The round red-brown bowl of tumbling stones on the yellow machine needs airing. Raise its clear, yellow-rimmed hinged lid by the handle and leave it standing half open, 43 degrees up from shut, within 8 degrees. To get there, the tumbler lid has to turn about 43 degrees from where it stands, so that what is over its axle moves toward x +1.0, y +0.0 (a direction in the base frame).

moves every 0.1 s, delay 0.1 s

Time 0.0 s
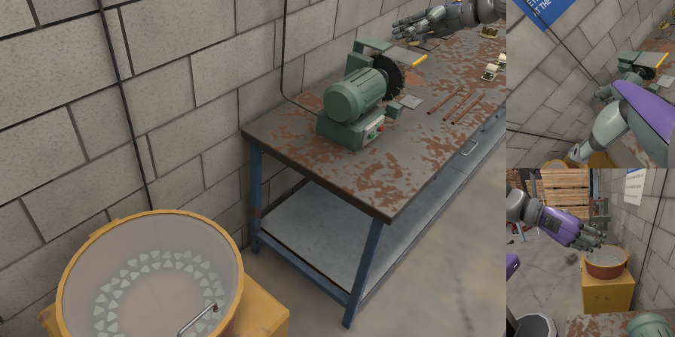C542 R593597488407537492504532595093t515490622i521603619m504605623r487605619l472601598e643585443

hold
R496501499501500500500t500504500i500497501m500496500r500496500l500498501
R489503497503499499500t500507500i500494502m500493500r500493500l500495503
R477508494506497497500t500510500i500491503m500490500r500490500l500493504
R465513491509496495500t500511500i500490503m500489500r500490500l500494503
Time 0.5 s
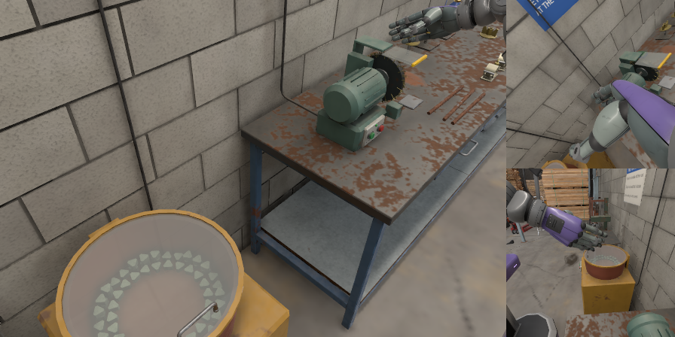C542 R589599488408538492504529596089t515495622i521599620m504600623r488600620l472598600e642586443

R456517488511496495500t500511500i500489502m500489500r500489500l501493503
R452519485511496495500t500511500i500489501m500489500r500489500l501492503
R452520484511496495500t500510500i500489501m500489500r500489500l501491503
R452521483510496495500t500507500i500494500m500495500r500496500l500492503
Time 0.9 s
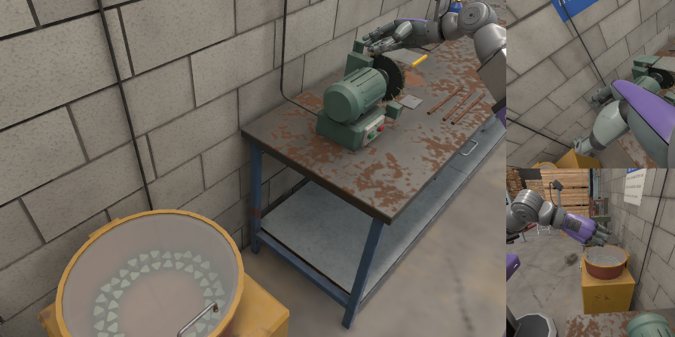C542 R571606483411546493499514599063t515508622i521586623m504587623r488587620l472589604e628592438

R453521482510497495500i500499500m500499500r500496500l500497501
R454522480509497495500t500505500i500494500m500498500l500497501
R455522478509496496500t500495500i500499500r500499500l500499500
R456523477508496496500t500497500r500499500
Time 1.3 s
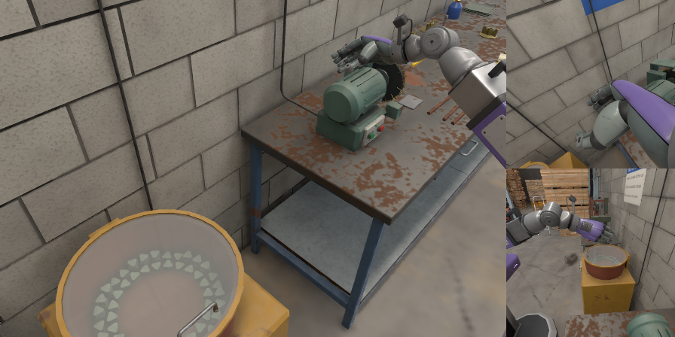C542 R552616475415553495495501600051t515515622i521580623m504582623r488582620l472583606e612600431

R457523476508497496500t500500499i500501500
R458524475508497496500t501515497i500493499m500496499
R459525473508497496500t500501500i500501500m500499500
R461525471508497496500t500499501i500502500m500501500
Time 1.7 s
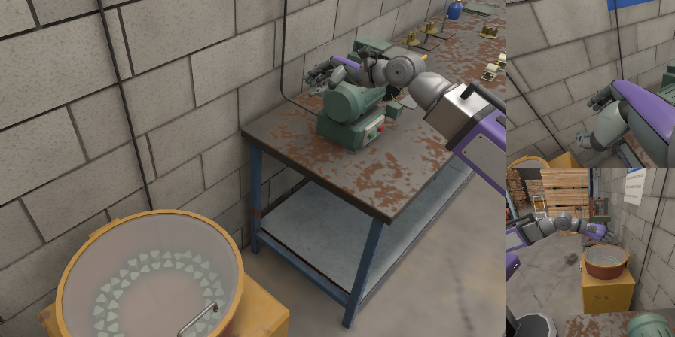C542 R531627464419559498489488599042t516520621i521576623m504579623r488581620l472583606e594611420

R463525470507497497500
R464525469507497497500t500498500m500501500
R465526468507497497500
R467527466507497497500
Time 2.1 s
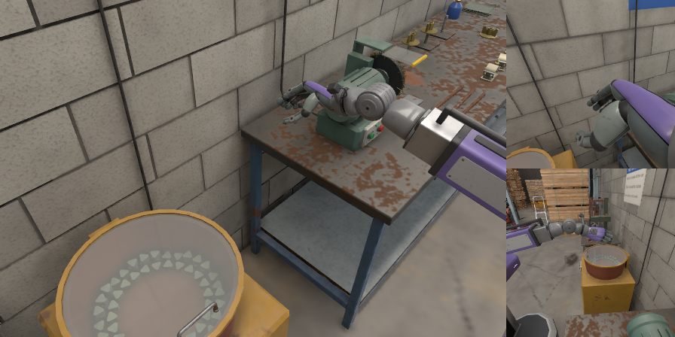C542 R518637453422562501485479597051t515515622i521580623m504581623r488581620l472583606e584618412

R469527465507497497500
R470526464507497496500
R472527463507497496500
R474528461507497496500
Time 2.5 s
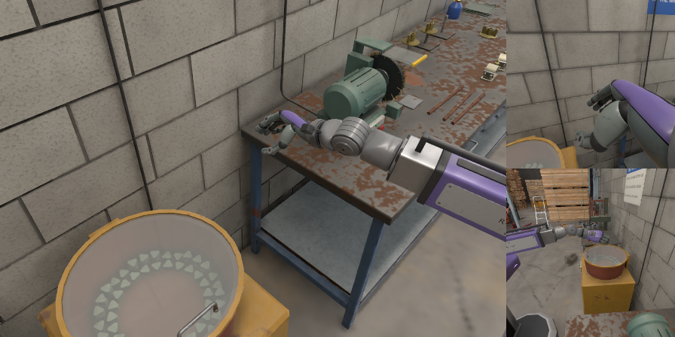C542 R504649438425566505480470593051t515515622i521581623m504581623r488581620l472583606e573628400

R475528460507497497500
R477527460507497497500
R479527459507496496500
R480528458507496496500
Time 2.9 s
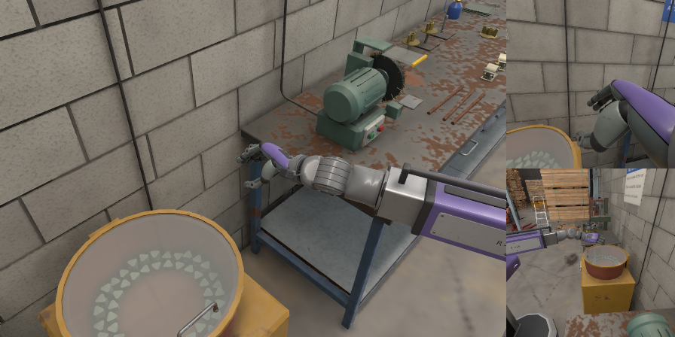C542 R494661422428569509475462589051t515515622i521581623m504581623r488581620l472583606e564638386

R482529457507497496500
R483528456508497496500
R485528455508496496500
R487528455508496496500
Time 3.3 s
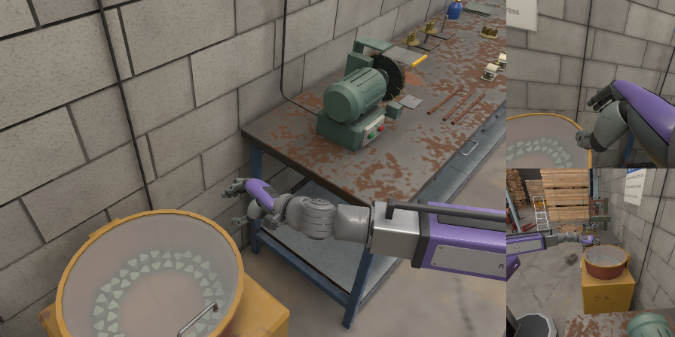C542 R485674401432572514467453582051t515515622i521581623m504581623r488581620l472583606e555651368

R489528455509496495500
R490527454509496495500
R491527454509496495500
R492528453510496495500
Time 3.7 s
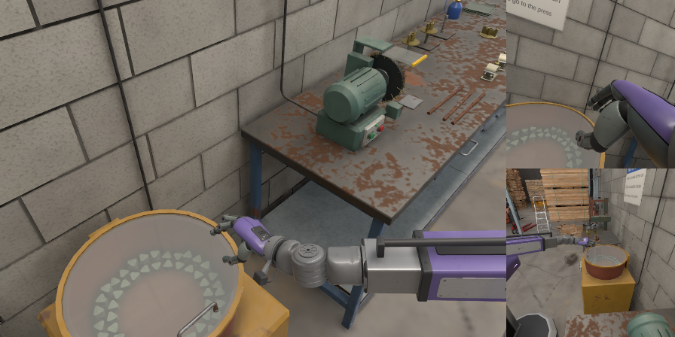C542 R481685385436574520461446574051t515515622i521581623m504581623r488581620l472583606e552659356

R493528453510495494500
R494527452511495494500
R495525454511495494500
R497522459510496495500
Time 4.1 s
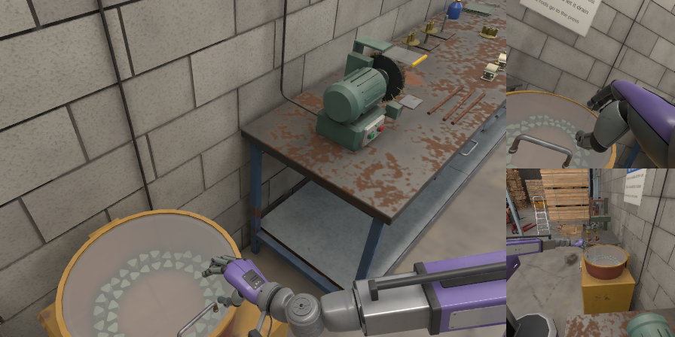C542 R478697365440575528452438562051t515515622i521581623m504581623r488581620l472583606e549669340

R498517469508496496500
R499512480505497497500
R500505490503498498500
hold
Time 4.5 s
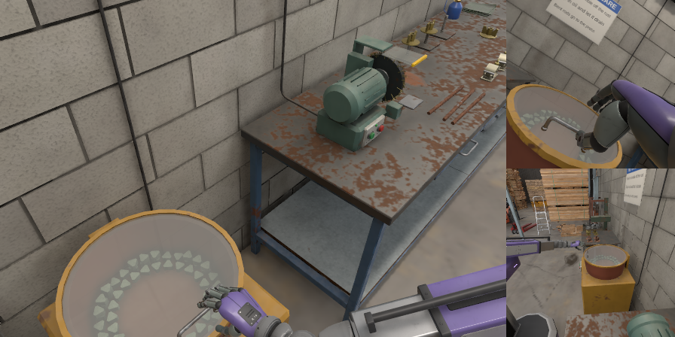C542 R477703354442575533446435553051t515515622i521581623m504581623r488581620l472583606e547676329

hold
hold
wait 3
R501498501
hold
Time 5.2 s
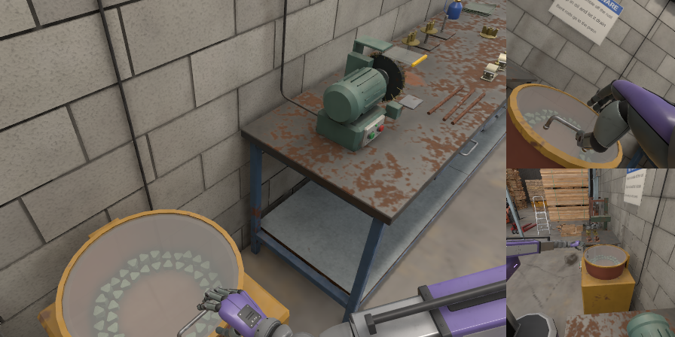C542 R477703354443575533446435553051t515515622i521581623m504581623r488581620l472583606e547677328

hold
R501500501i500499500
R497504502t500503500i500496500m500496500r500496500l500496501
R493509504t500504500i500495500m500495500r500495500l500495501
R488516506i500495500m500495500r500495500
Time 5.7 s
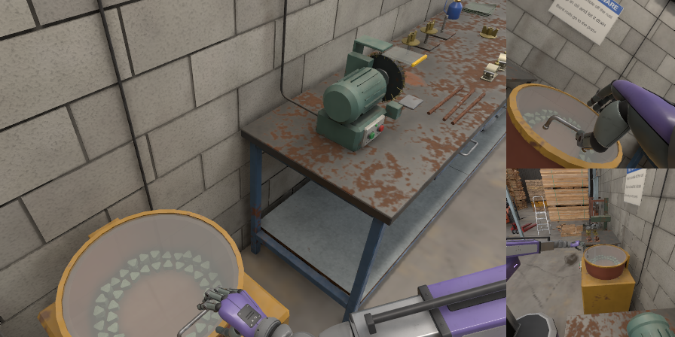C542 R477704354443575533446435553050t515515622i521579623m504580623r488580620l472582606e547677329

R485521508i500495500m500495500r500494500l500495501
R483523509t500502500i500495500m500495500r500494500l500495501
R483522510i500495500m500495500r500494500l500495501
R486518508t500504500i500495500m500495500r500494500l500495500
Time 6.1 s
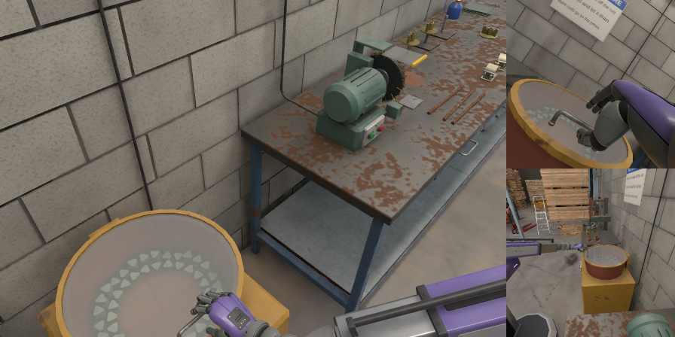C542 R471712357443575533446435553039t515519622i521573623m504573623r488573620l472576608e541684331

R490514506t500504500i500495500m500495500r500494500
R493509505t500505500i500495500m500495500r500494500l500497500
R496505504t500505500i500495500m500495500r500494500l500495500
R499502502t499505500i500495500m500495500r500494500l500494500
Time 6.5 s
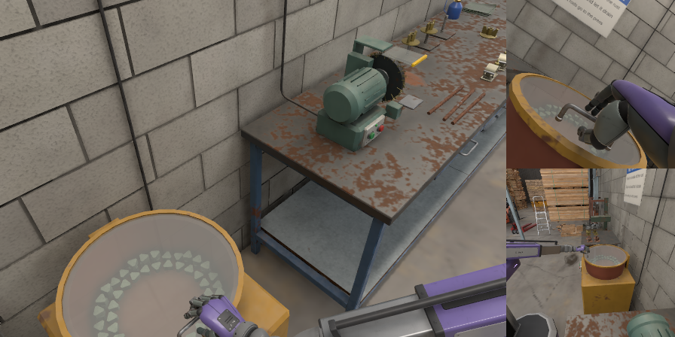C542 R466719359443575533446435553029t516523622i521567623m504567623r488566620l472570608e535690333

Rt499505500i500495499m500495500r500494500l500495500
Rt500505500i500495499m500495500r500494500l500495500
Rt500505500m500495500r500494500l500495500
Rt500505500i500499500m500495500r500494500l500495500
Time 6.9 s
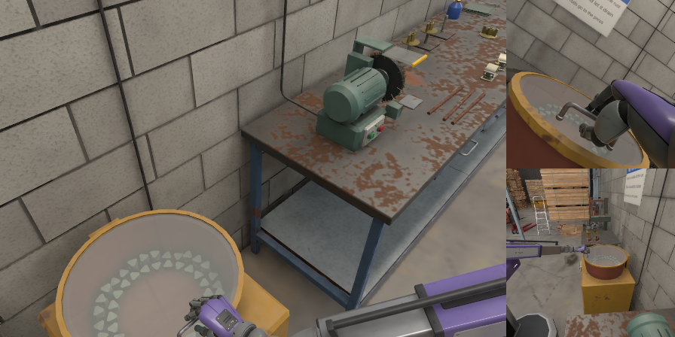C542 R465719360443575533446435553017t515528622i521561622m504561623r488558620l472564608e535691333

Rt500505500m500495500r500495500l500495500
Rt500505500m500495500l500495499
Rt500505500i500497499m500495500r500499499l500494499
Rt500505500i500495499l500497500
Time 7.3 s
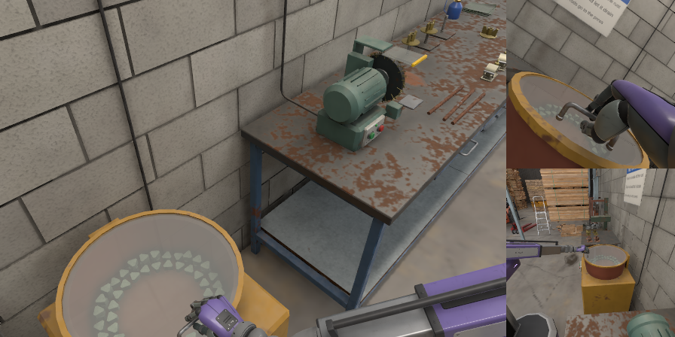C542 R465719360443575533446435553008t515534622i521560622m504555623r487553620l472558608e535691333

Rt500505500i500497499l501503500
Rt500505500i500502501m500499500
Rt500501499i500501500l501499500
Rt502515493i499492497m500494497r500497499l500498500
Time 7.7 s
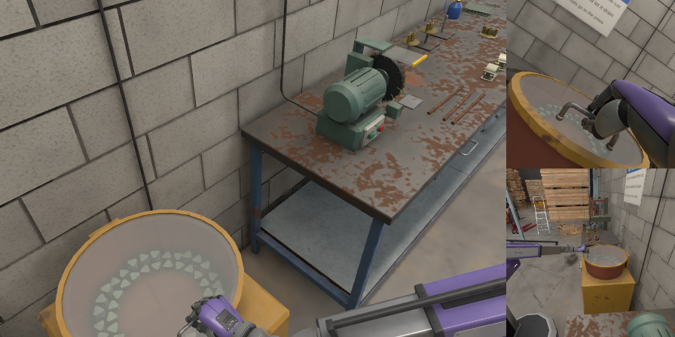C542 R465720360443575533445435553001t515539623i521558622m504553624r487554620l473559608e535691333

Rt504528484i499483494m501489494r501495498
Rt506537476i499479491m501486492r501493497l500498500
Rt506535477i499481492m501488493l501497499
Rt506534478m500489494
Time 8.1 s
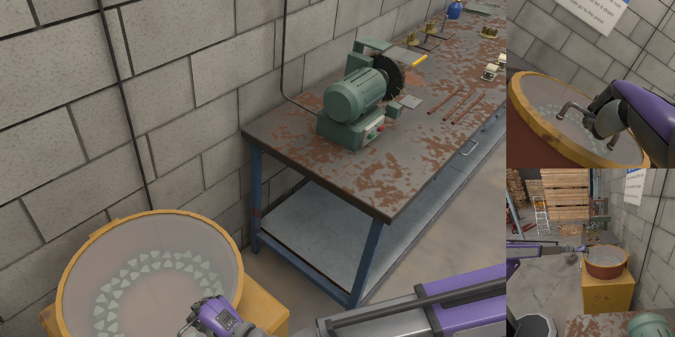C542 R465720360443575533445435553000t515542621i520554621m505550622r488551619l472557608e535691334

Rr501496498
Rl500501500
R502495499499501500500
R502492499
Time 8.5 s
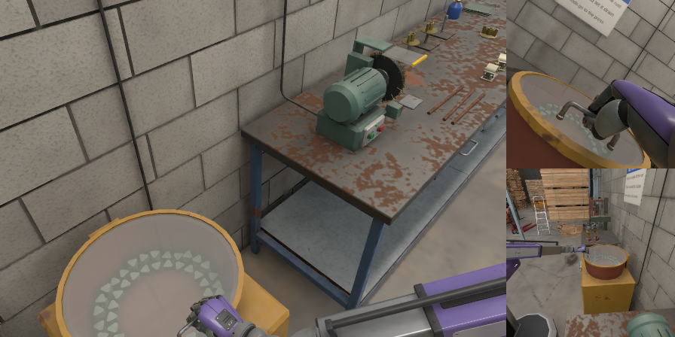C542 R465720360443575533445435553000t515542620i520554621m506550622r488551618l473557607e535691334

R501485500498501499500
R500477501497500497500
R499468502496500496500l500501500
R498462503495500495500
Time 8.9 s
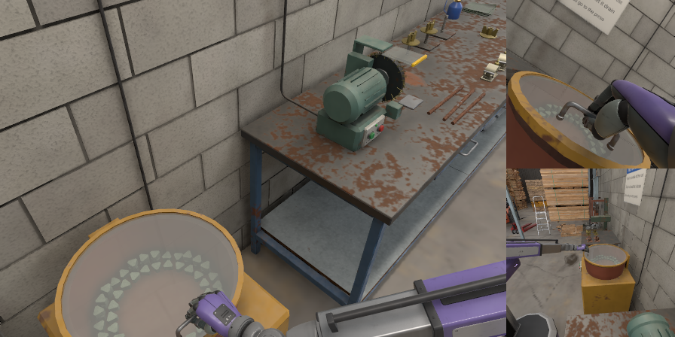C542 R464715360445578531443439555000t515542621i520554621m506550622r488551618l473558607e534687334

R496454505494501494500
R494449507493500493500
R492447509492500493500
R491449511492500493500
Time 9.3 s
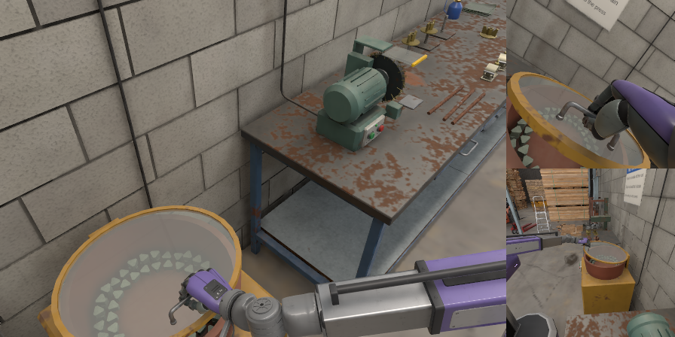C542 R461696363454586522438451561000t515542621i520554621m506550622r488551618l473559607e529662339

R489450512493500492500
R488450514493500492500t506533479l500501500
R486452515492501493500
R485453517492501493500
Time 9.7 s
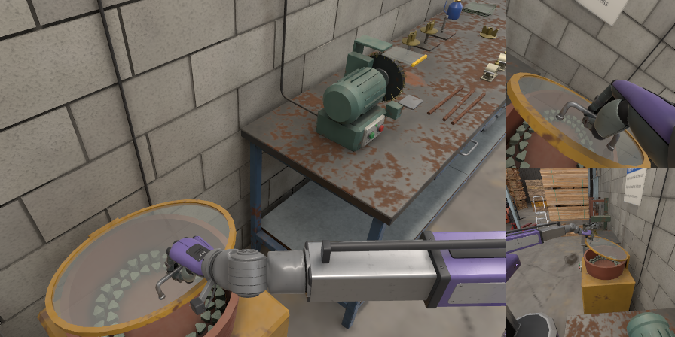C542 R456678369464593512433466566000t515542621i520554621m506550622r488551618l473559607e521641347

R484453518493500493500
R482455519493500493500l500502500
R481456521493500493500
R480458522493501493500
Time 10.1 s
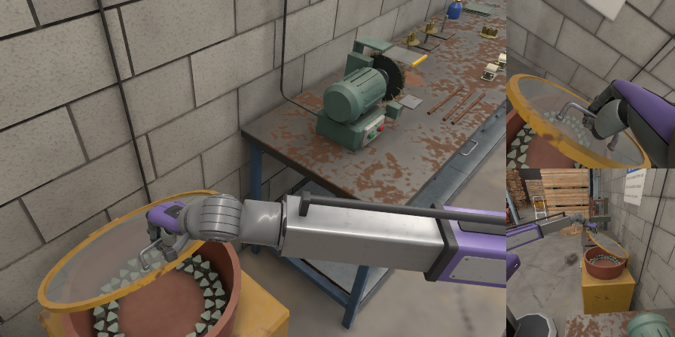C542 R448661376475597502430480569000t515542621i520554621m506550622r488551619l473561607e509621357

R482463520494501493500
R484469518495500494500
R488476513496500496500l500501500
R493483509
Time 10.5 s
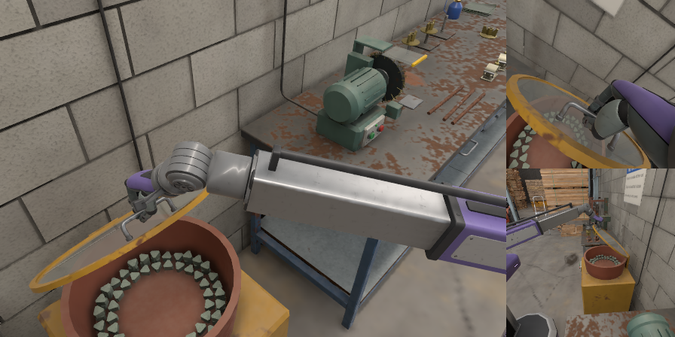C542 R441650383483598494429492570000t515542621i520554621m506550622r488552619l473562607e497608366

R497489505499501499500
hold
hold
R502495500
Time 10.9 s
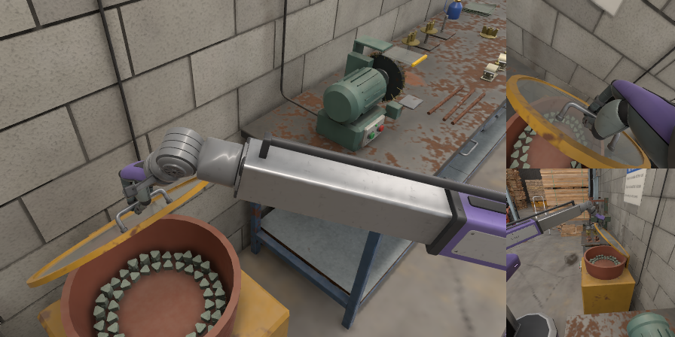C542 R440648384484598493429494570000t515542621i520554621m506550622r488552619l473562607e496606368

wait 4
R503495499
hold
hold
R502499499500500500500t504525486i500485494m499490495r500496498l500501500
R502501499t501509496i500495498m499497498r500499500l500501500
Rt500499500i499500500m501501500r500501500
Ri498501500
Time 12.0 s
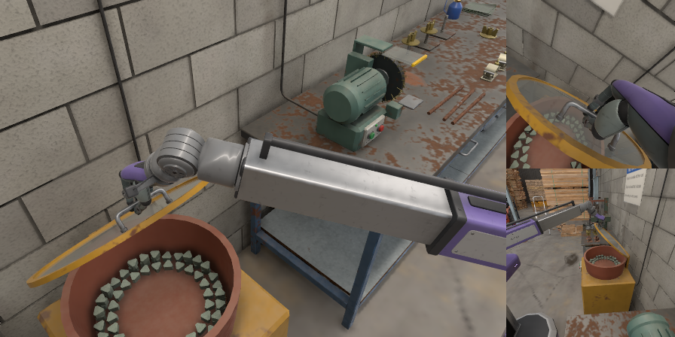C542 R440649384484598493429494570000t516543620i522555621m503550622r487552619l473563607e496606368

Rt500499500m502501500r500501500l500501500
Rt500499500i500501500m501501500r500501500
Rt500497500i500502501m501503500r500503500l500503500
R502498500t500492500i500508501m500508499r500507500l500506500
R503494501t500489501i500512501m500512500r500507500l500510500
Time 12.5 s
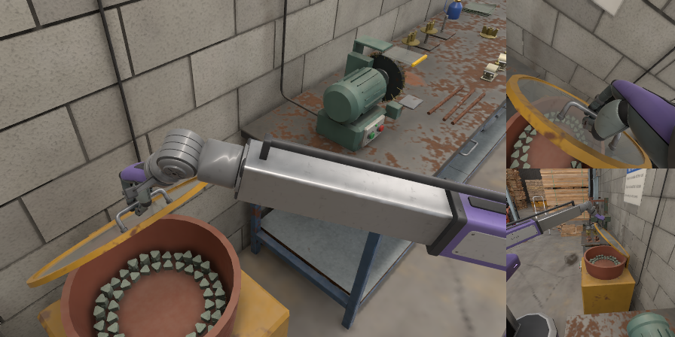C542 R440649384484598493429494570000t515540621i520558622m506553623r488554619l473565607e495606367

R504488501t500487501i500513501m499513501r500510500l500510500
R506478501t500487501i501512500m499513500r500513500l499514499
R509468499501500501500t500487500i501511499m498513500r500516500l499513498
R513462497505500505500t500488501i501512500m499513500r500515500l500511497
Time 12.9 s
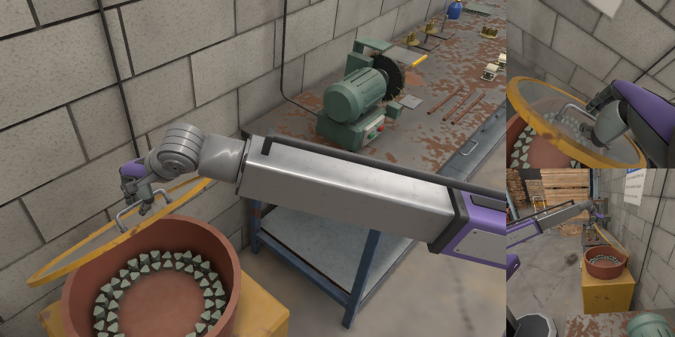C542 R441645384484598493429494570028t515527621i520572623m506568623r488566619l473577607e496603368

R516461493509500509500t500488500i500512500m499512500r500513500l500509497
R518465491511500511500t500488500i500511499m500512500r500512500l500508497
R517470490512500512500t500489500i500510499m500511500r500511500l500508497
R517474489512500513500i500505499l500506497
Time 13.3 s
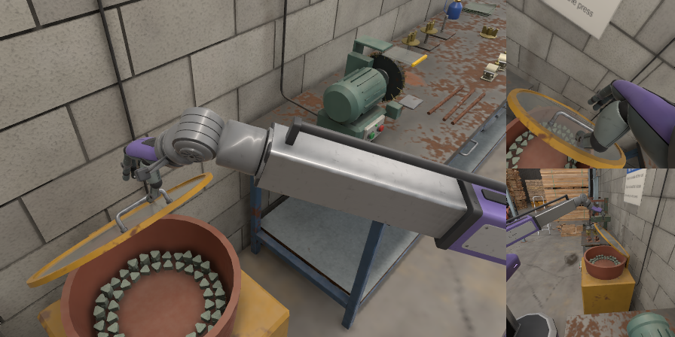C542 R446630382474597503430479569057t515512622i521587623m504583623r488583619l472590604e506594362

R518477488512500513500l500503499
R519479486512500513500i500499500
R519481485512500512500i500498501l500499501
R519483485512500512500l500498501
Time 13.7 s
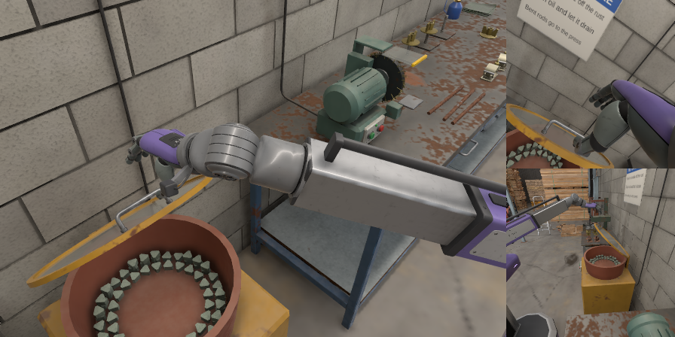C542 R453619377455587521437453562070t515505622i521591622m504590623r487591619l472596602e521596350

R519485485511500511500l500498501
R516488487509500509500l500498501
R511492491506500506500l500498501
R505496496l500497501
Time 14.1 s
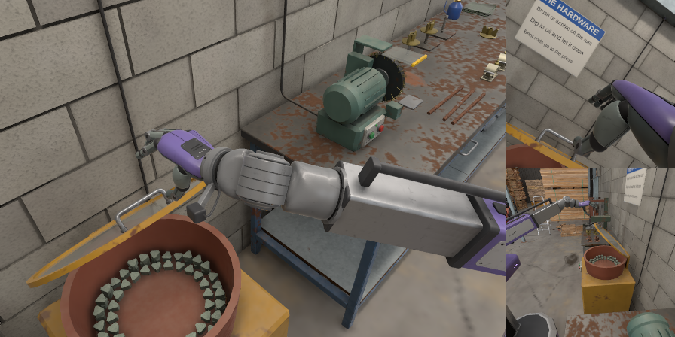C542 R459613372445577532444437555070t515505622i521590623m504590623r487591619l472593603e529600344

Rl500498501
hold
hold
R502499501
hold
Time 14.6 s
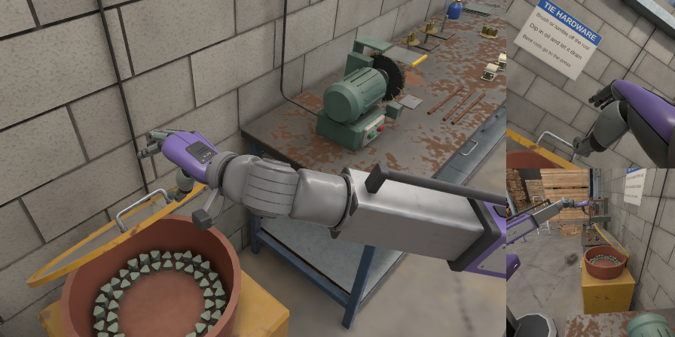C542 R460613371443575533446435553070t515505622i521590623m504590623r487591619l472591604e530600343

R502499502
hold
hold
hold
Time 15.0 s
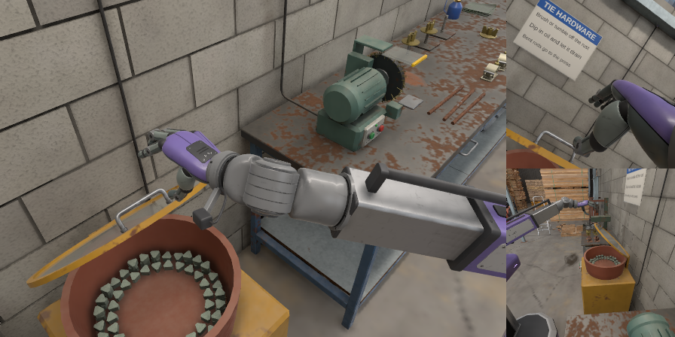C542 R460613372443575533446435553070t515505622i521590623m504590623r487591619l472591604e530601343

hold
hold
hold
hold
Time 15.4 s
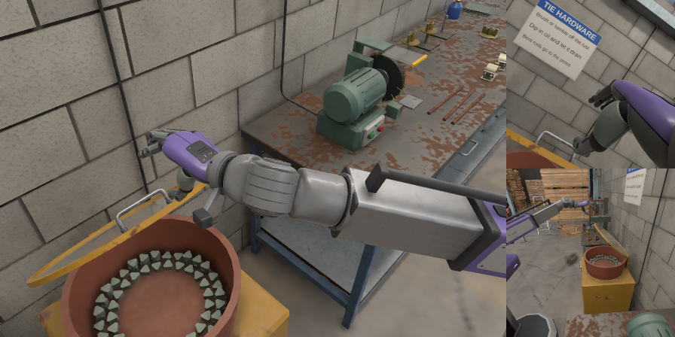C542 R460613372443575533446435553070t515505622i521590623m504590623r487591619l472591604e530601343

hold
hold
hold
hold
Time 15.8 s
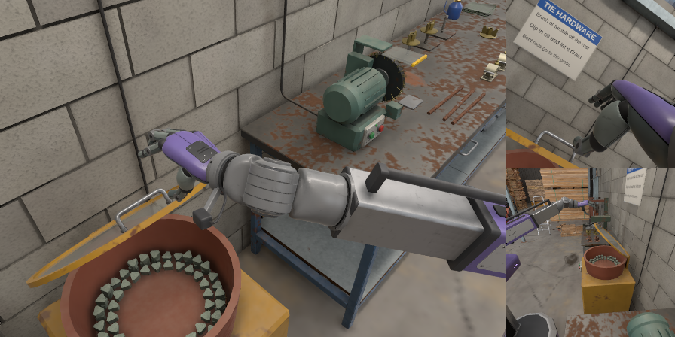C542 R460613372443575533446435553070t515505622i521590623m504590623r487591619l472591604e530601343

done
